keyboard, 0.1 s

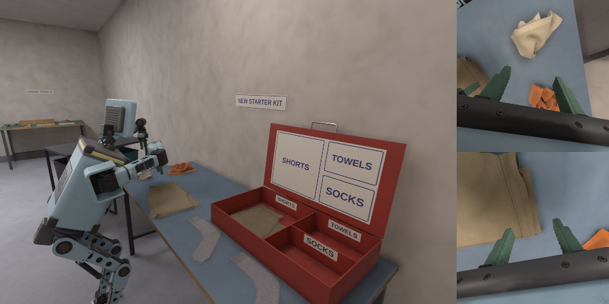R -530 622 1693, 16 98 11, -60 1 80, 64. L -715 469 1887, 1 100 0, -2 0 100, 70. Base. Camera 1561, 0 26 97, 100 -1 0

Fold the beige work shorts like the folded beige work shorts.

B 1 11 -0.1
